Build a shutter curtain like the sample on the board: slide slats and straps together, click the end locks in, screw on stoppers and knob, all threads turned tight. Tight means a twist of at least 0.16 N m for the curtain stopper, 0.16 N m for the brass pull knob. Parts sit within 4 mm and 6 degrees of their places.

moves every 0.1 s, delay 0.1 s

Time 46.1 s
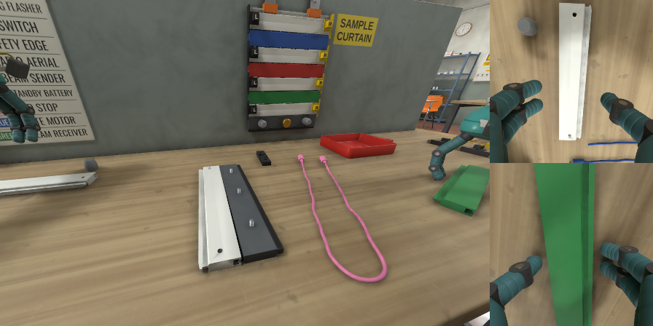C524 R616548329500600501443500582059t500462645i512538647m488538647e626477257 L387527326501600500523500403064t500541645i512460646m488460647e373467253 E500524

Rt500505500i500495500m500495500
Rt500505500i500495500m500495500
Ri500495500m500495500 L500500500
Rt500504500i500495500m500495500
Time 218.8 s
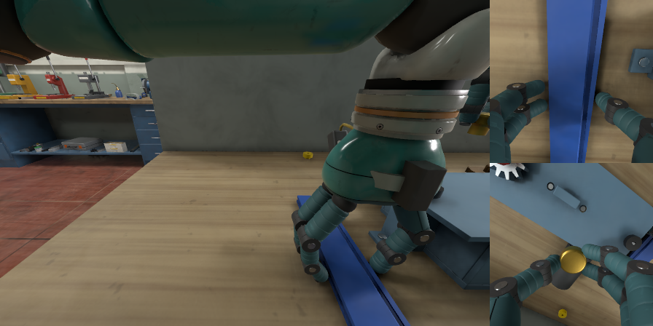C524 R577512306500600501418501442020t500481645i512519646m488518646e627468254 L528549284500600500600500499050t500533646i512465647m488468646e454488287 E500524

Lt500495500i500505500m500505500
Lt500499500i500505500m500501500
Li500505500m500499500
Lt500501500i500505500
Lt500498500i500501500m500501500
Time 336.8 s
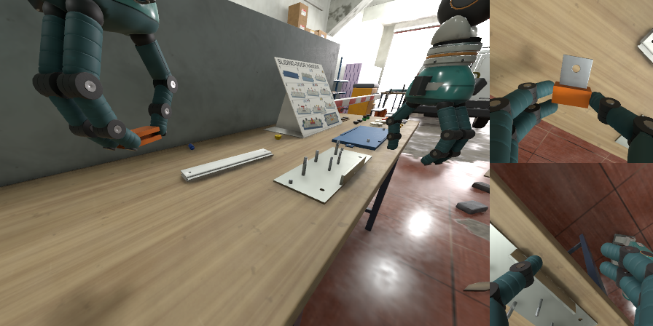C524 R585534333500600500515500401063t500459646i512540646m488539647e617481267 L471515296499600500528500596033t500527645i512474647m488478646e400468279 E500524

Lt500494499i500507498m500501500 B503514558
B503516566
B502517570
Lt500494499i500508498 B502518572
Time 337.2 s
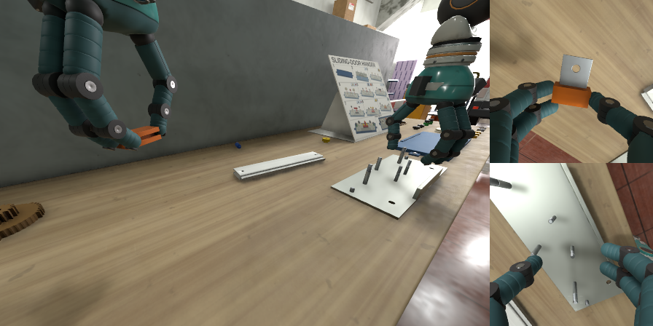C524 R585534333500600500515500401063t500459646i512540646m488539647e617481267 L471515296500600500528500596033t500526645i512474647m488478646e400468278 E500524

R499499499500500500500 B502517570
Lt500493498m500502500 B502515566
B502513557
L501499499500500501500i500509498 B502511547
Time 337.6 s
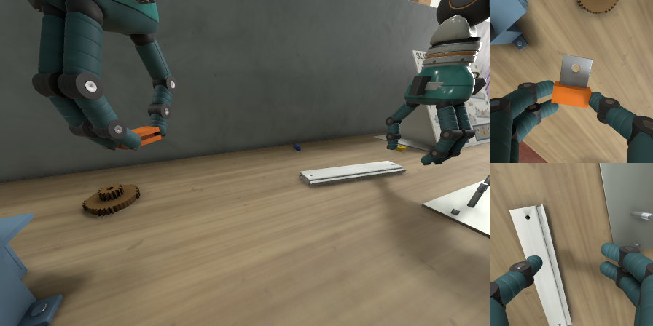C524 R585533333500600500515500401063t500459646i512540646m488539647e617481267 L471515296500600500528500596032t500526645i512474647m488479646e400468278 E500524

B502509535
R501500500 L501500500t500493498 B501505520
Lt500492498i500510497
Lm500502499
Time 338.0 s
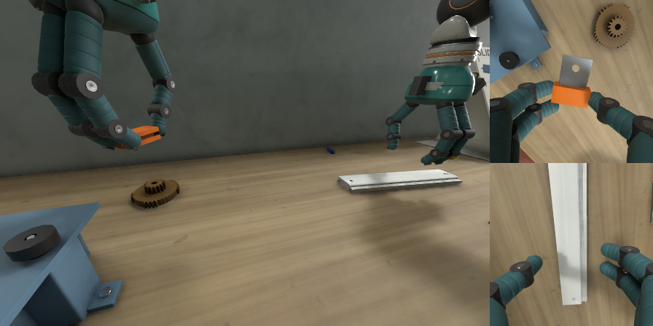C524 R585533333500600500515500401063t500459646i512540646m488539647e617481267 L471515296499600500528500596032t500526645i512474647m488479646e400468279 E500524

hold
hold
Lm500501500
hold
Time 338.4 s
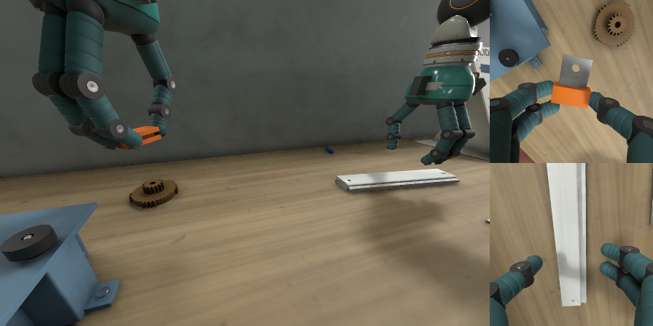C524 R585533333500600500515500401063t500459646i512540646m488539647e617481267 L471515296499600500528500596032t500526645i512474646m488480645e400468279 E500524

hold
R500509500
R499518500
R498523500
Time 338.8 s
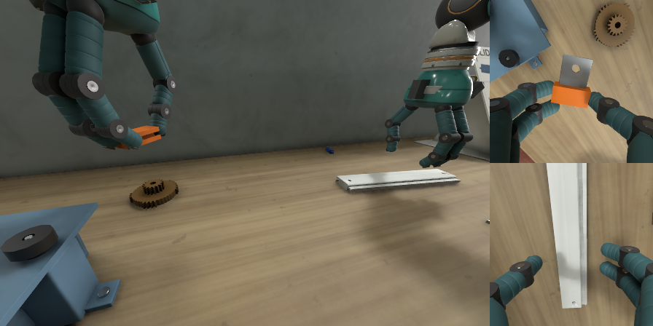C524 R585537333500600500515500401063t500459646i512540646m488539647e617482267 L471515296499600500528500596032t500526645i512474646m488480646e400468279 E500524

R498523500
R499520500
R500516500
R499513500
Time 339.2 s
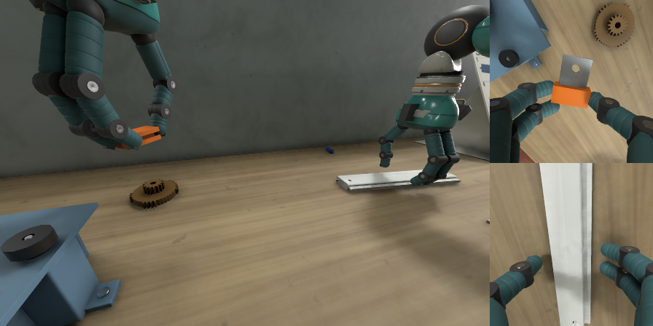C524 R584546333500600500515500401063t500459646i512540646m488539647e616486267 L471515296499600500528500596032t500526645i512474646m488480646e400468279 E500524

R499511500
R500507500
hold
hold
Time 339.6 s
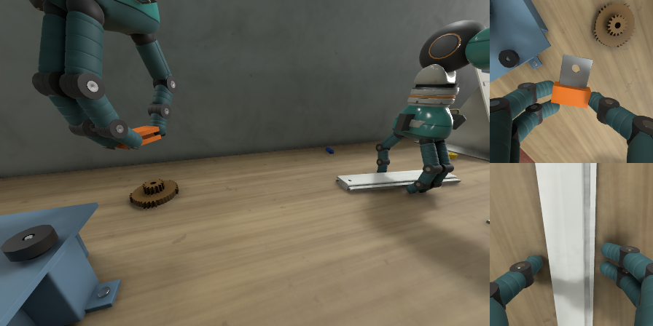C524 R584549333500600500515500401064t500459646i512540646m488540646e616488267 L471515296499600500528500596032t500526645i512474646m488480646e400468279 E500524

Rt500504500i500496500m500496500
Rt500505500i500495500m500495500
hold
Rt500505500i500495500m500495500
Rt500505500i500495500m500495500
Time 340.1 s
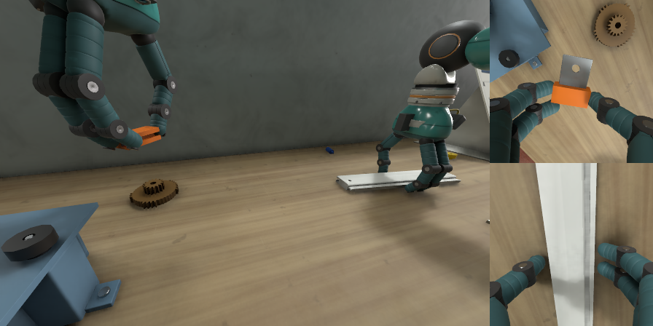C524 R584549333500600500515500401055t500463646i512535646m488535646e616488267 L471515296499600500528500596032t500526645i512474646m488480646e400468279 E500524

Rt500505500i500495500m500495500
Rt500505500i500495500m500495500
Rt500505500i500495500m500495500
Rt500505500i500495500m500495500
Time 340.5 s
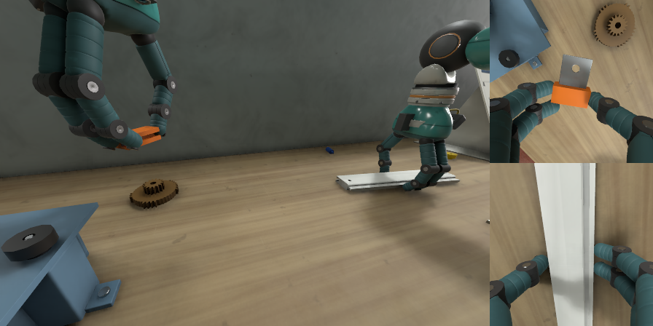C524 R584549334500600500515500401046t500467646i512530647m488531647e616488267 L471515296499600500528500596032t500526645i512474646m488480646e400468279 E500524

Rt500501500i500501500m500495500
Rt500506498i500497499m500497499
Rt500517495i500489497m500489497
Rt500527491i500481495m500482495
Rt500527490i500479494m500479494
Rt500527491i500478494 Li500511497
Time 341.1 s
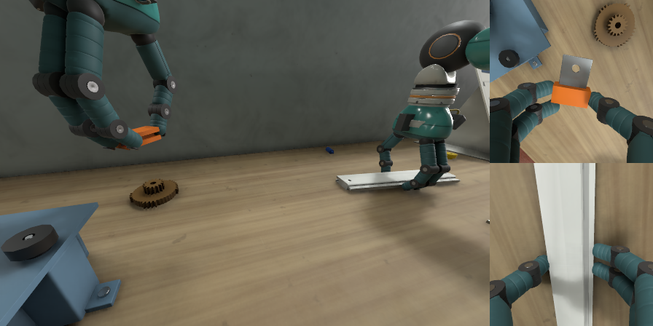C524 R584549333500600500515500401042t500470645i512530646m488530646e616488267 L471515296499600500528500596032t500526645i512474646m488480646e400468279 E500524

Rm500478494
Rt500526491
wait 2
R501491500
R501480500
R499473500
R496473498500497500500
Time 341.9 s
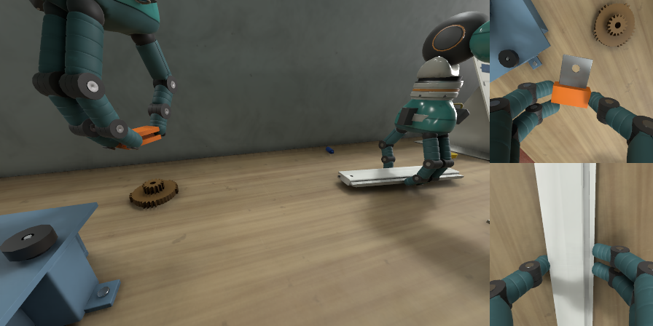C524 R584542333500600500515500401042t500470645i512530646m488530646e616484267 L471515296499600500528500596032t500526645i512474646m488480646e400468279 E500524

R492478494500483500500
R487485490500468501500
R482488486500458501500
R479489484500454500500
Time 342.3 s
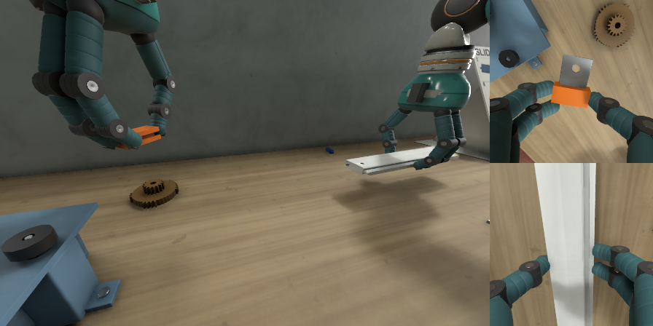C524 R579534329499600500554500416042t500470645i512530646m488530646e617481266 L471515296499600500528500596032t500526645i512474646m488480646e400468279 E500524

R478489483500452500500
R478490483500451500500
R478490483500451500500
R478490483500452500500
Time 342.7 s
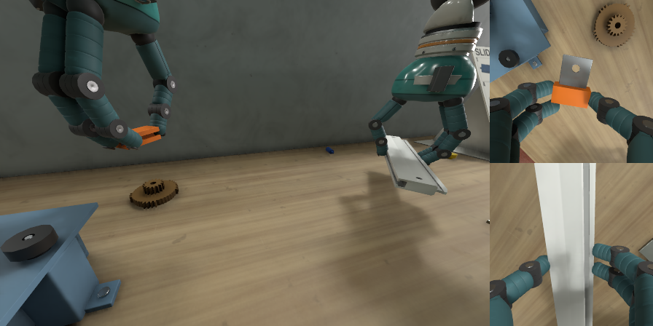C524 R569530322500600500597500474042t500470645i512530646m488530646e617479266 L471515296499600500528500596032t500526645i512474646m488480646e400468279 E500524

R477490483500452500500
R477490483500451500500
R478489483500451500500
R478489483500452500500
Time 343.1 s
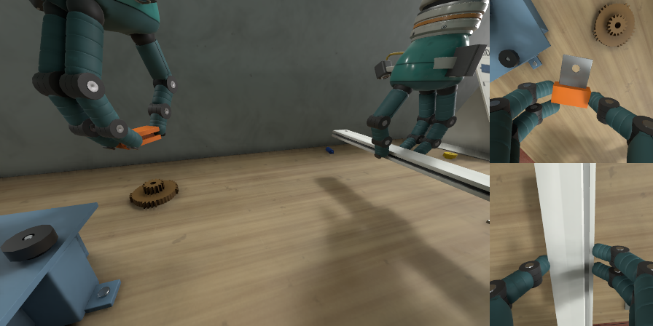C524 R559525314500600501589499546042t500470645i512530646m488530646e616477268 L471515296499600500528500596032t500526645i512474646m488480646e400468279 E500524

R478490483500452500500 Lm500500501
R478490484500451500500
R478490483499451500500
R478490483499452500500e491494508
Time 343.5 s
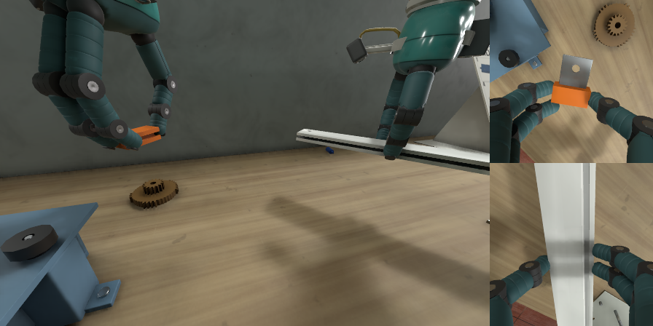C524 R550521307500600501542499591042t500470645i512530646m488530646e613476271 L471515296499600500528500596032t500526645i512474646m488479647e400468279 E500524

R477489483500452500500e491486508
R478489483500452500500e490487508
R479490484500453500500e489494509
R480492485500456500500e488498509
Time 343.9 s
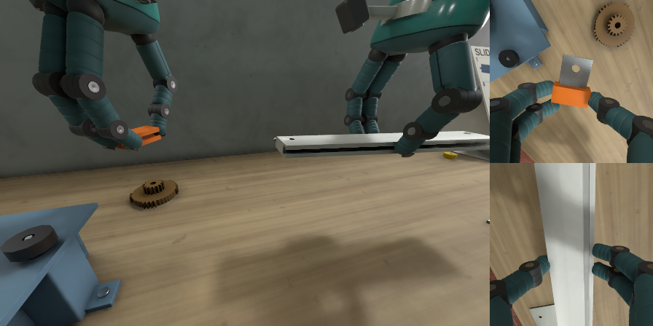C524 R541517300500600501471499596042t500470645i512530646m488530646e608472275 L471515296499600500528500596032t500526645i512474646m488479647e400468279 E500524

R484494488500466500500e491495507
R489494492500477500500e495487503
R495497496499488500500e498490501
Re500496500
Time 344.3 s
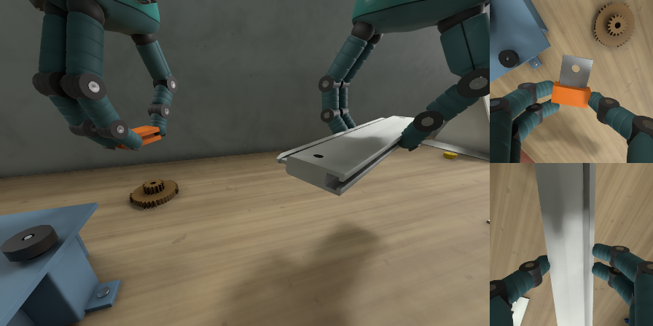C524 R534514295500600501431499573042t500470645i512530646m488530646e605468277 L471515296499600500528500596032t500526645i512474646m488479647e400468279 E500524

hold
hold
hold
B500501503
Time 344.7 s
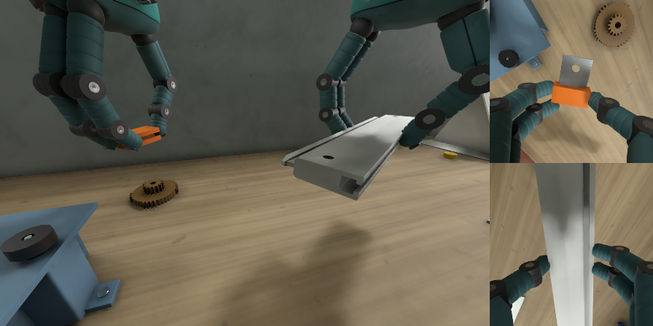C524 R534514295499600500431499572042t500470645i512530646m488530646e605468277 L471515296499600500528500596032t500526645i512474646m488479647e400468279 E500524

B500504508
B500507513
B500510519
B500512525
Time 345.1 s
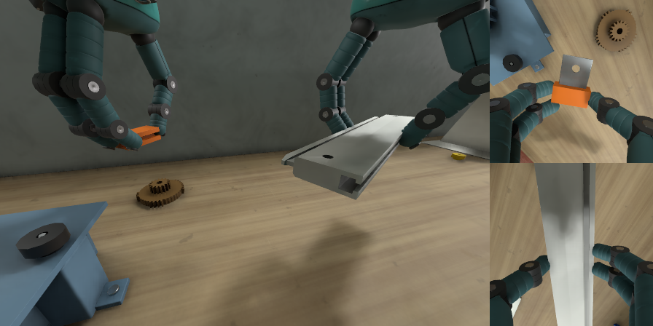C524 R534514295499600500431499572042t500470645i512530646m488530646e604468278 L471515296499600500528500596032t500526645i512474646m488479647e399468278 E500524

B500514530
B500517535
B500520540
B500522545
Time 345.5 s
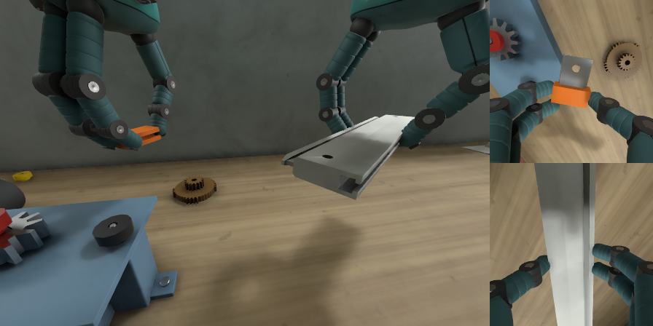C524 R534514295499600500431499572042t500470645i512530646m488530646e602468279 L471515296499600500528500596032t500526645i512474646m488479647e397468277 E500524

B500524549
B500526554
B500528558
B500530562
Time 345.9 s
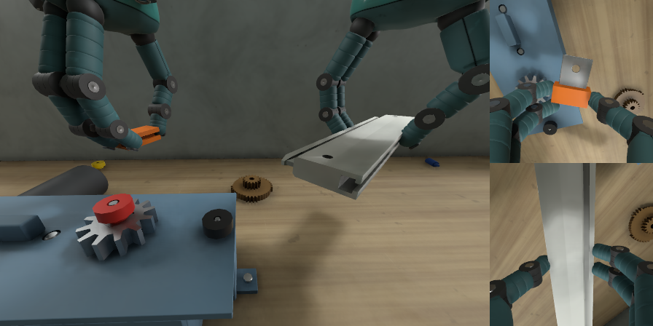C524 R534514295499600500431499572042t500470645i512530646m488530646e601468279 L471515296499600500528500596032t500526645i512474646m488479647e397468276 E500524

B499532565
Lm500501499 B499533568
B499535571
B499536573
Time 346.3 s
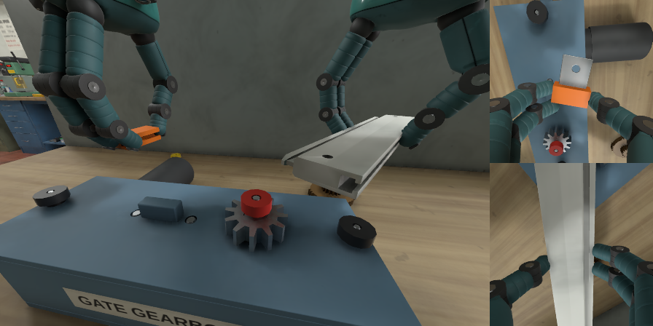C524 R534514295499600500431499572042t500470645i512530646m488530646e601468280 L471515296499600500528500596032t500526645i512474646m488480646e396468276 E500524

B499537576
B499538578
B498538579
B498539579
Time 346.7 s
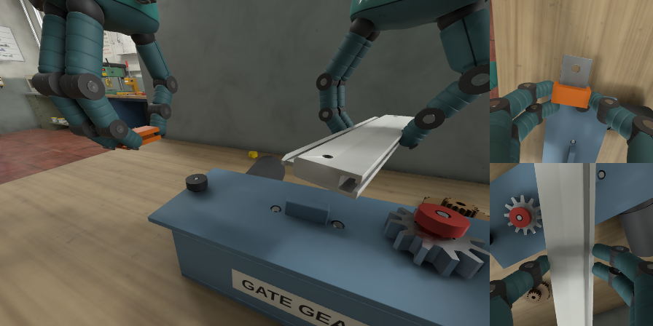C524 R534514295499600500431499572042t500470645i512530646m488530646e605468277 L471515296499600500528500596032t500526645i512474646m488480646e400468278 E500524

B498539580
B499539580
B499539581
B499539580
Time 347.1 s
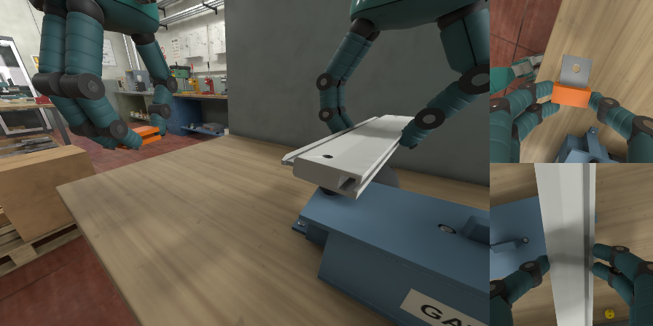C524 R534514295499600500431499572042t500470645i512530646m488530646e600468280 L471515296499600500528500596032t500526645i512474646m488480646e396468275 E500524

B498538578
B498538577
B499537575
B499535573
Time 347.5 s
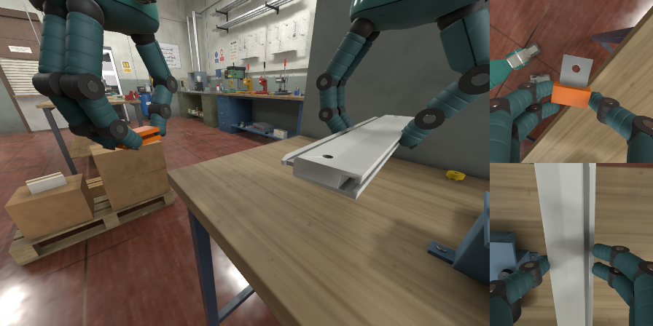C524 R534514295499600500431499572042t500470645i512530646m488530646e601468280 L471515296499600500528500596032t500526645i512474646m488480646e396468276 E500524

B499534571
B499533569
B500532565
B500530561
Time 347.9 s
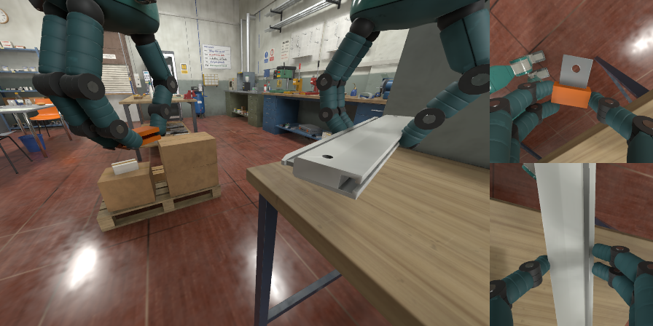C524 R534514295499600500431499572042t500470645i512530646m488530646e601468279 L471515296499600500528500596032t500526645i512474646m488480646e397468276 E500524

B499528558
B499526554
B500524549
B500522544
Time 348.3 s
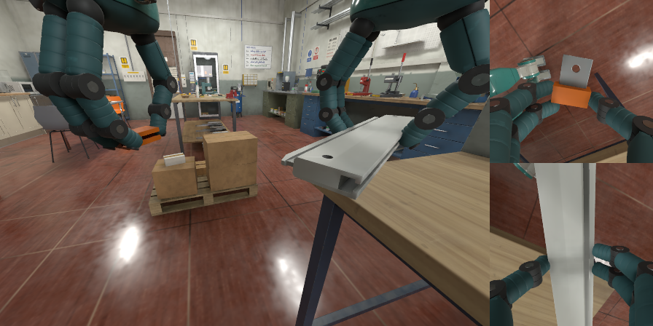C524 R534514295499600500431499572042t500470645i512530646m488530646e605468277 L471515296499600500528500596032t500526645i512474646m488480646e400468279 E500524

B500519540
B500517535
B500514529
B500512524
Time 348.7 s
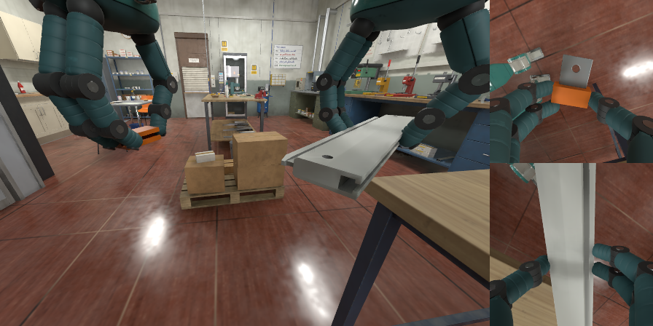C524 R534514295499600500431499572042t500470645i512530646m488530646e604468278 L471515296499600500528500596032t500526645i512474646m488480646e399468278 E500524

B501509519
B501507514
B500504508
B501501503
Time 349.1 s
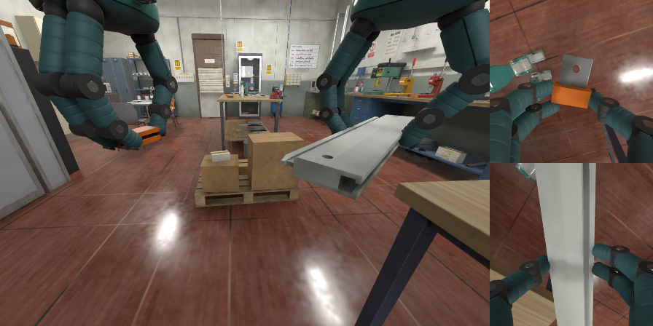C524 R534514295499600500431499572042t500470645i512530646m488530646e605468277 L471515296499600500528500596032t500526645i512474646m488480646e400468278 E500524

Rt500525492m500478493 B507500500
B516500499
B526500500
B537500500
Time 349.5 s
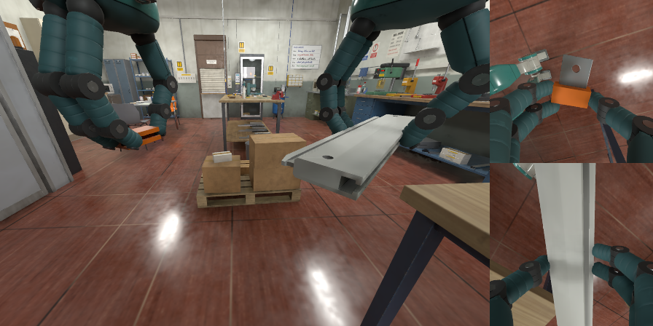C524 R534514295499600501431499572042t500470645i512529646m488529646e605469279 L471515296499600501528500596032t500526645i512474646m488480646e400468281 E500524

B545500500
B552500500
B558500500
B562500500
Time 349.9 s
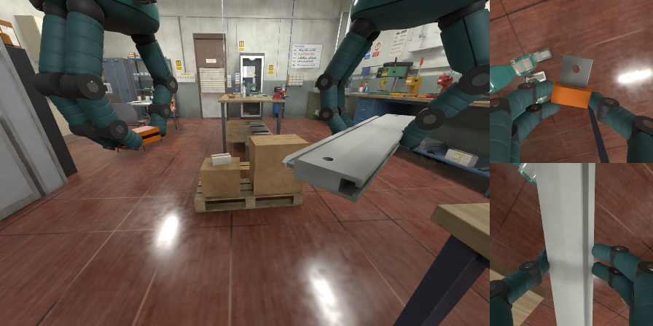C524 R534514295499600501431499572042t500470645i512529646m488529646e605468277 L471515296499600500528500596032t500526645i512474646m488480646e400468279 E500524

B565500500
B567500500
B567500500
B565500500
